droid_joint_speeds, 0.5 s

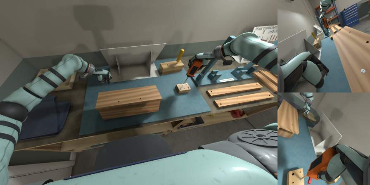R joints 32 91 -31 92 138 -63 -22, 469 -418 221, -1 11 -99, 76 65 7, 34, tips 2 14 103, 17 59 105, 7 62 107. L joints 57 46 -49 83 123 -74 -8, 503 100 143, -23 -19 -95, -38 92 -9, 0, tips 18 -37 68, 14 -40 104, 5 -36 63. Torso joints 298. Base. Head -10 52. Camera 103 -15 595, 55 -11 -83, -17 -98 1

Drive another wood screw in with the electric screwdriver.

[-0.01, -0.03, -0.01, -0.02, -0.02, 0.01, -0.02, 0.77, 0.000, 0.000, 0.000, 0.000, 0.000, 0.000, 0.000, 0.000, 0.000, 0.01, -0.01, 0.00, -0.02, 0.00, 0.00, 0.00, 1.00, 0.000, 0.000, 0.000, 0.000, 0.000, 0.000, 0.000, 0.000, 0.000, 0.000, 0.000, 0.000, 0.000, 0.00, 0.00]
